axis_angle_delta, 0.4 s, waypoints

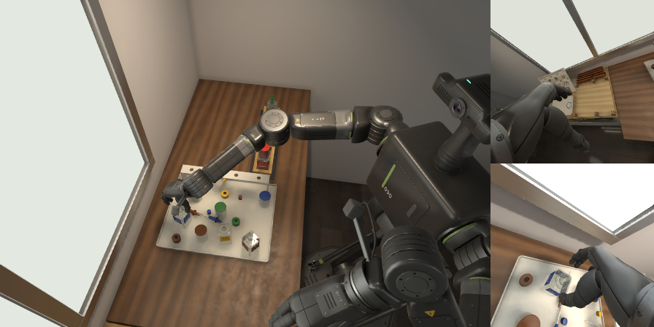R 680 -308 132, 0 0 -100, 70 -71 0, 64, tips 15 8 124, 24 87 125, 6 86 125, -10 40 66, -22 39 60. L 480 236 560, 0 0 -100, -100 0 0, 96, tips 15 12 123, 21 -106 124, 4 -106 125, -13 -107 122, -28 -104 102. Base. Camera 618 339 1154, -17 -59 -79, -96 28 0

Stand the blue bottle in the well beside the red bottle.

right position: -0.2 -0.1 -3.5; gripper: 6.4; thumb: 0.0 0.0 0.0; index: 0.0 0.0 0.0; middle: 0.0 0.0 0.0; ring: 0.0 0.0 -0.1; little: 0.0 0.0 -0.1
left position: 0.0 0.0 0.0
base: 0.0 0.0 0.0
